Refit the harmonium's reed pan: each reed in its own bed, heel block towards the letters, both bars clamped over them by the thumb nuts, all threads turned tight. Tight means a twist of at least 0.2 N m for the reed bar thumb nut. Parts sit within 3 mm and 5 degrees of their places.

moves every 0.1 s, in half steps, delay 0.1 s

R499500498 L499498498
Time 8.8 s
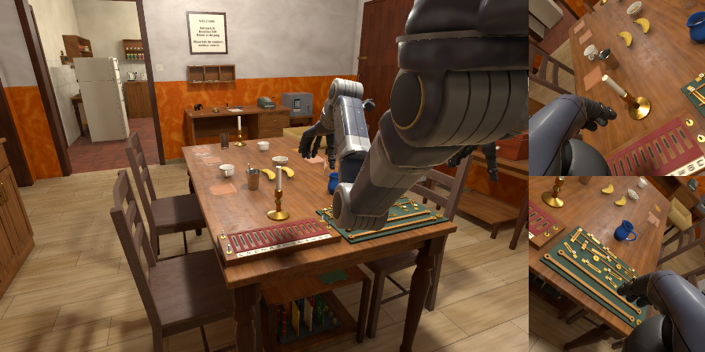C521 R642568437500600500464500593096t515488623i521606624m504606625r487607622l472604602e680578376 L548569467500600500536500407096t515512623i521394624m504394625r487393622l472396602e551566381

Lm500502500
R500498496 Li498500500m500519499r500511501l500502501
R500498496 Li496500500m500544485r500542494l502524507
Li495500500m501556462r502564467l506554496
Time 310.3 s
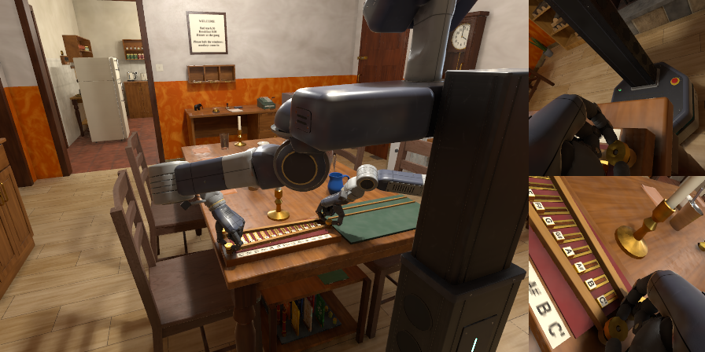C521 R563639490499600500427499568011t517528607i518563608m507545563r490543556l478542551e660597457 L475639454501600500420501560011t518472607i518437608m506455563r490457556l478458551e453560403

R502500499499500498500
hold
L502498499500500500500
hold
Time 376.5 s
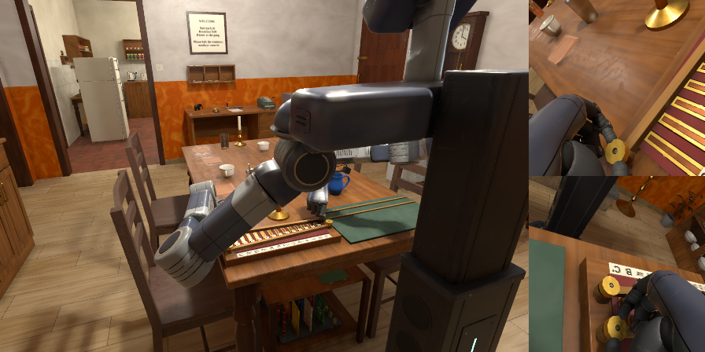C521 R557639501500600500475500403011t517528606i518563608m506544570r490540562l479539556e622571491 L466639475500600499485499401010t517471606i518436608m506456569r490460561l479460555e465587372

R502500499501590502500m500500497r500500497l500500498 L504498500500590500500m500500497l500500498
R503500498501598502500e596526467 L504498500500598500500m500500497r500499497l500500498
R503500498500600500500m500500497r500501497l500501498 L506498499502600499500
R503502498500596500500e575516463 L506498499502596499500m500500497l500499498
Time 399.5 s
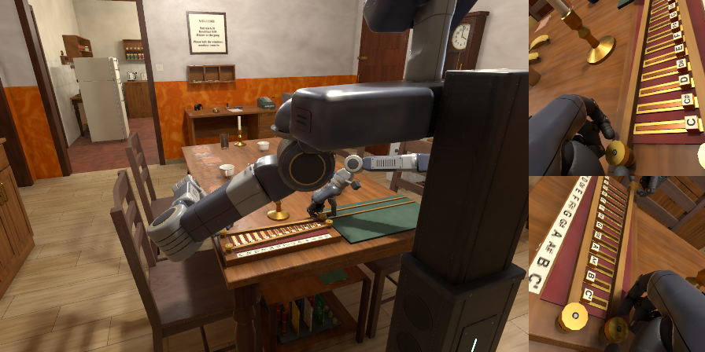C521 R558639502500600500400500494020t516523606i517571608m506544573r490540564l478539558e656578479 L467639476500600500435500424019t517477606i517429607m506457574r491460564l478461558e459580383

R505462497m500500501 L503458494500498500500t500501500r500500502l501500501
R514452497500504500500t500498500i500502500 L509442488500494500500t499505500i499495500e487474484
R532444496500510500500r500500501 L522428474500488500500e488468466
R555442497500516500500t500495500i499506500 L534418458500482500500t499505500i499494500l500500501
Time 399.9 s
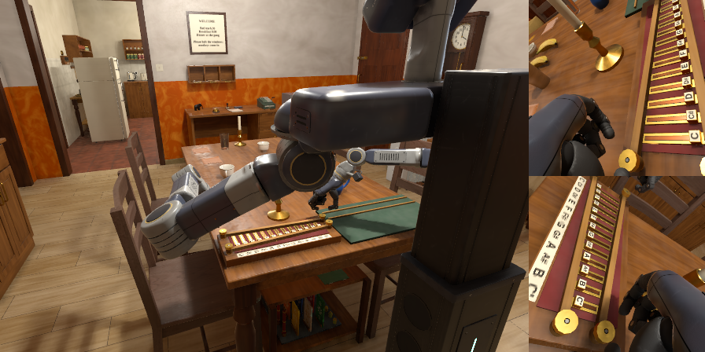C521 R561629502500600500400500498021t516522606i517572608m506544574r490540566l478539559e661573479 L469626473500600500439500420025t516481606i516425607m506456574r491460566l479461559e457575377

R579442495500524500500t499495501 L547410444500478500500t499507505i499492506
R595442493499530498500t499495501i499505500e580470446 L553408439500474500500i499495505
R600442495500530500500t499494504i499505504e579466436 L553412439500472500500t499508511i499492513e503460439
R600444495500530500500i499505505e573472425 L548422446499476498500t500505507i500496507
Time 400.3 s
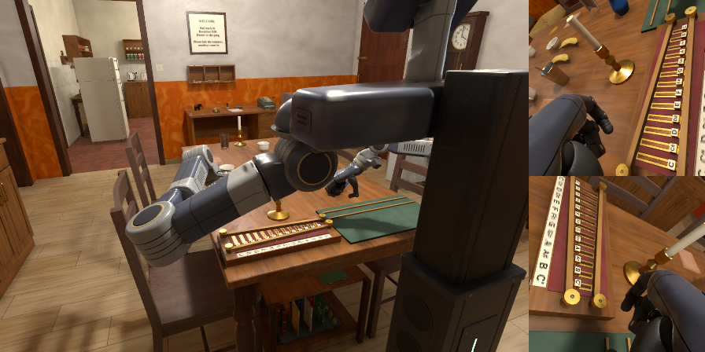C521 R581615501500600501402500519030t516516608i516579609m506544574r490540566l478539559e678567466 L479606460499600501456500410036t515488612i515417615m506456574r491460566l479461560e457567362

R597444494497532499500t499493509i499506509e565468423 L535444460499482498500t500507510i500492511
R596444495497532499500t500496506i500505508 L520466475497490499500t501505508
R594446496499528498500t500494510i500503510 L508484489497496499500t500504506
R584452494499524498500t500496506i500503505 Lt501501503
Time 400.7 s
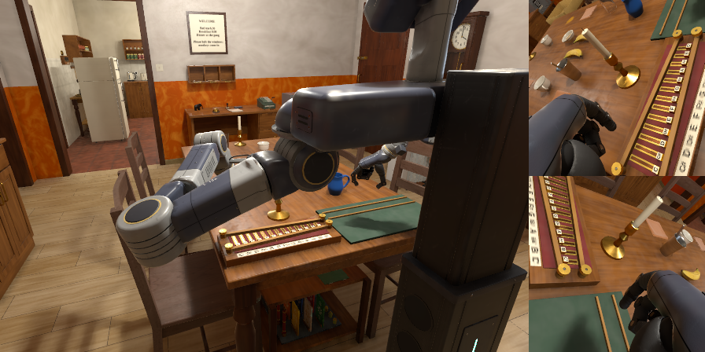C521 R603603500500600500409500542041t515509617i515586620m506544574r490540566l478539559e691561447 L485598454499600499465499406048t516496624i515409625m506456574r491460566l479461560e458563357

R559464495500518500500t500494507i500504506 Lt500501501
R537478496500512500500t502497504i500504503
R518490499t500498503 Lt499502500
Rt500499501
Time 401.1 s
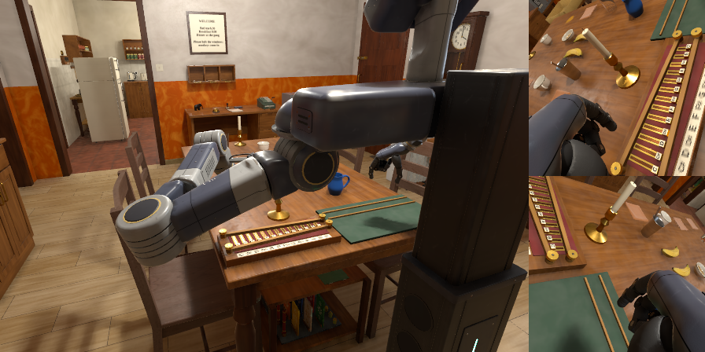C521 R612598499500600500414500551049t516504624i515591625m506544574r490540566l478539559e694559439 L484598454500600499465499406049t516497625i515409626m506456574r491460566l479461560e458563357

R500500500
hold
hold
hold
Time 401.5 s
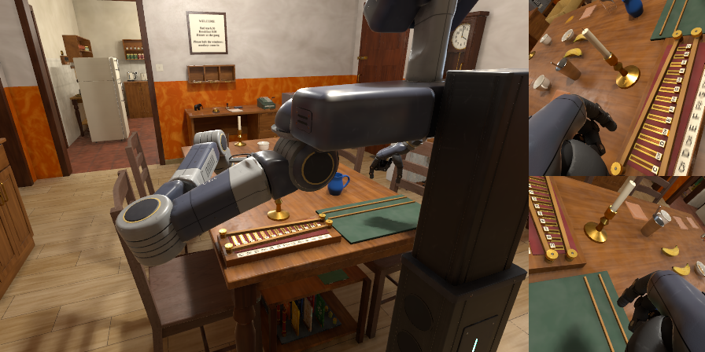C521 R612598499500600500414500551050t515503624i515591625m506544574r490540566l478539559e694559439 L484598454500600499465499407049t515497625i515409626m506456574r491460566l479461560e458563357

hold
hold
hold
hold
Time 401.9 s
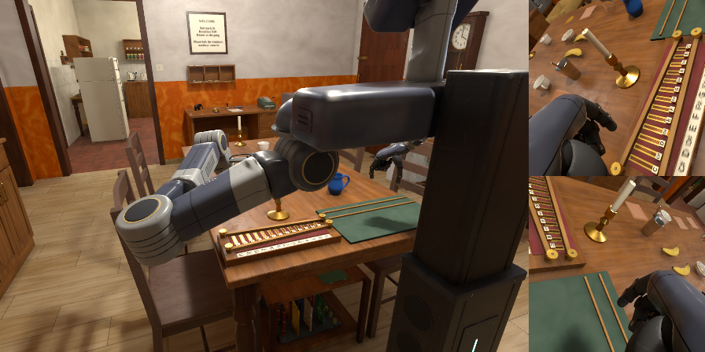C521 R612598499500600500414500551050t515503624i515591625m506544574r490540566l478539559e694559439 L484598454500600499465499407049t515497625i515409626m506456574r491460566l479461560e458563357

hold
hold
hold
hold
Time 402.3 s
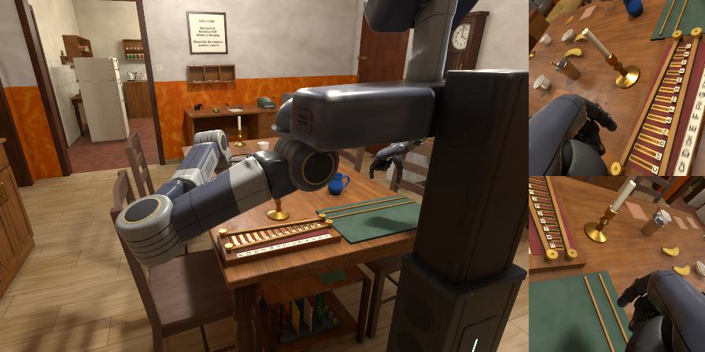C521 R612598499500600500414500551050t515503624i515591625m506544574r490540566l478539559e694559439 L484598454500600499465499407049t515497625i515409626m506456574r491460566l479461560e458563357

done
